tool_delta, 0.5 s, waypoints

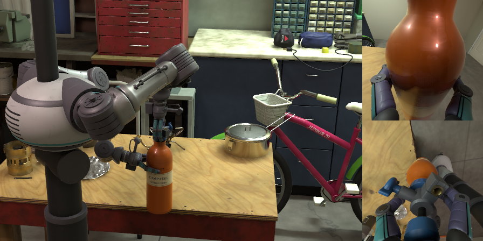R -56 627 1498, 0 100 -1, -19 -1 -98, 41, tips 0 -27 96, 8 25 97, -8 25 97. L -60 728 1499, 97 21 -12, -12 -1 -99, 74, tips 0 43 96, 8 -42 97, -8 -42 97. Camera 892, 0 36 93, 100 -1 0

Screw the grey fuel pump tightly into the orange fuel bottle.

R500500499500500500478t500525492i500480495m500481495 L501500499500500500485t500465497i500526500m500527500
